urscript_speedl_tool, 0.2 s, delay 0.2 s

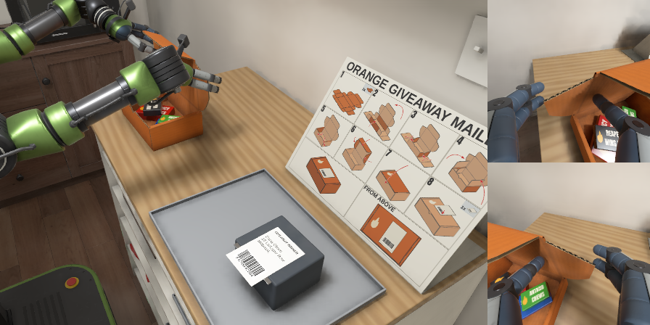R -105 450 909, 47 53 71, 84 -1 -54, 73, tips 0 -46 146, 12 44 147, -12 44 147. L -252 451 1131, 84 53 15, 17 2 -99, 73, tips 0 45 146, 12 -44 147, -12 -45 146. Base. Camera 624, 0 62 79, 100 -1 0

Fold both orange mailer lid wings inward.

speedl(in_tool([0.003, -0.002, 0.002, 0.00, 0.00, 0.00]), a=5) # right
rq_move(107) # right
set_thumb([0.000, 0.000, 0.000]) # right
set_index([0.000, 0.000, 0.000]) # right
set_middle([0.000, 0.000, 0.000]) # right
speedl(in_tool([0.000, 0.002, 0.002, 0.00, 0.00, 0.00]), a=5) # left
rq_move(107) # left
set_thumb([0.000, 0.000, 0.000]) # left
set_index([0.000, 0.000, 0.000]) # left
set_middle([0.000, 0.000, 0.000]) # left
set_base([0.000, 0.000, 0.00])
